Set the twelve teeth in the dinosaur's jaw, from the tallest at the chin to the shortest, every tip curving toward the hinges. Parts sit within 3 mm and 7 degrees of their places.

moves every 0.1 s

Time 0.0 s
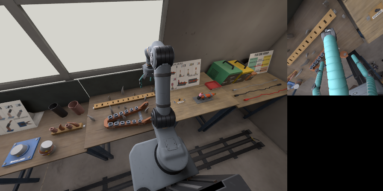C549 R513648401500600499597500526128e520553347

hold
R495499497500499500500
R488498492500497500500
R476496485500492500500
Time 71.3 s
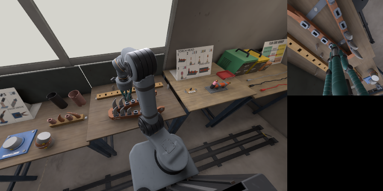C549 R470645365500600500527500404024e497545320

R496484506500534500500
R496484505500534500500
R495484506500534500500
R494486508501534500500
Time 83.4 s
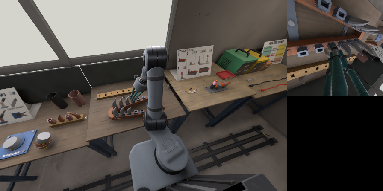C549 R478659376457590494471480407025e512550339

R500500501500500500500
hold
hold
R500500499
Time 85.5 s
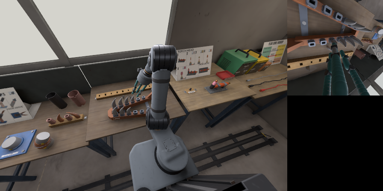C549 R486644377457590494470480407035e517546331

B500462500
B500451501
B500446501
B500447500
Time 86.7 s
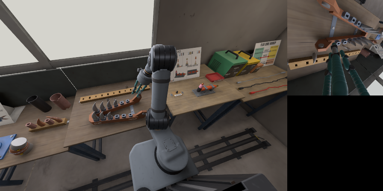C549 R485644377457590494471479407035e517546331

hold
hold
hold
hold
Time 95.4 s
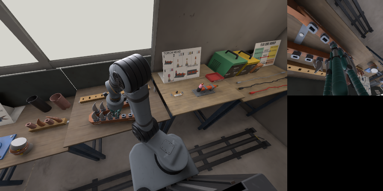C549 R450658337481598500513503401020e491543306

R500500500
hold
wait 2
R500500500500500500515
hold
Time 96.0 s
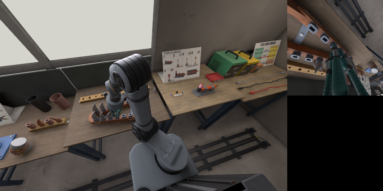C549 R450658337481598500513503401025e491543306

hold
hold
hold
hold
R501491500
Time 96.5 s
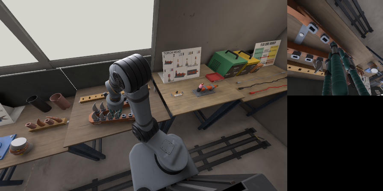C549 R450658337481598500513503401036e491543306

R504480501
R510469504500499500500
R516465510500496499494
R525476523501490497500
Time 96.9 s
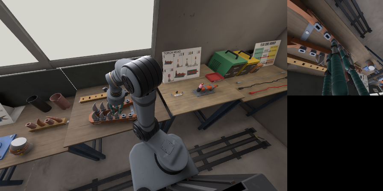C549 R454646339481598501516504401034e499542300

R532492535501484495500
R535502541501480494500
R535506541501478494500
R535507540501476494500
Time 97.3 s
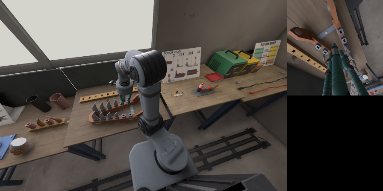C549 R467644353488599498540503408030e503543312

R535507540501474493500
R535508541500473493500
R534508540500473494500
R535507540499472494500
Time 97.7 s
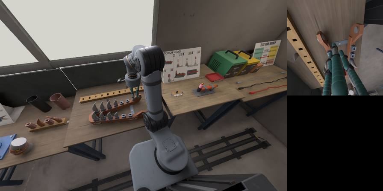C549 R484648373500600495576497435030e505546329

R535507540498471494500
R534508540497471494500
R534508540497472494500
R534507541497473494500
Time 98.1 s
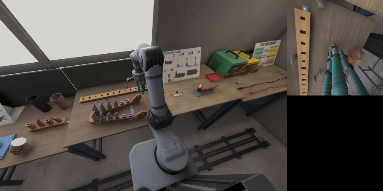C549 R500651390512599492595487473030e508554345

R535507541496475495500
R535508540495477496500
R534510539495478496500
R531510535496481496500
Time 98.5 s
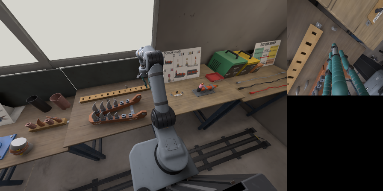C549 R515655408521597490597480510030e512565361

R527511530497486497500
R519510521499491498500
R512509512500495499500
R505505504
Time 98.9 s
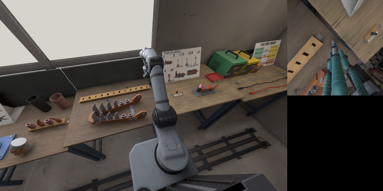C549 R524659417525596489594478526030e515575368

hold
hold
hold
hold
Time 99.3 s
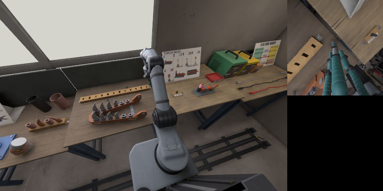C549 R524660417525596490594478526030e516575368

R500506500
R502512500500501500500
R504516500
R505517499
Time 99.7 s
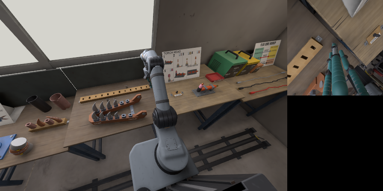C549 R525663417525596490594478525030e516576369

R504515498
R503512498501500500500
R502508499
R501505500
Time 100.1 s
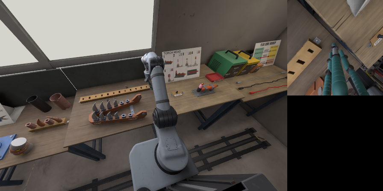C549 R527669417526596490594478525030e516576370

hold
hold
R500500500500500500496
hold
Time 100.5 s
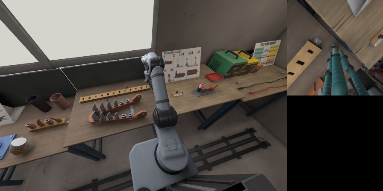C549 R527670417525596490594478525030e517577370

hold
R501500500
R501499500500500500474
hold
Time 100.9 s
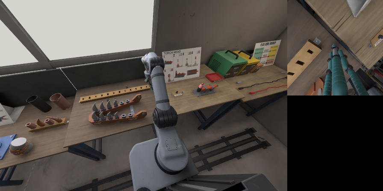C549 R527670417525596490594478525024e517577370

hold
hold
hold
R500502500
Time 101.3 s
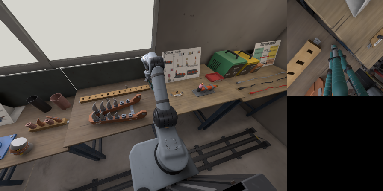C549 R527670417526596490594477525017e517577370

hold
hold
R500493500
R499482498500501500500
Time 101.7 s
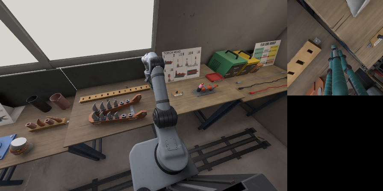C549 R527669417525596490594478525017e517576370

R493469491502507501500
R486463482504514501500
R478467472505520502500
R472475465505525503500
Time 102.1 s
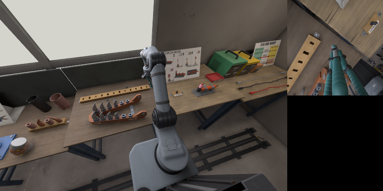C549 R521655410521597492598479505017e515564360

R470484462504529503500
R468489461504531503500
R467492461504533504500
R468494462503533504500
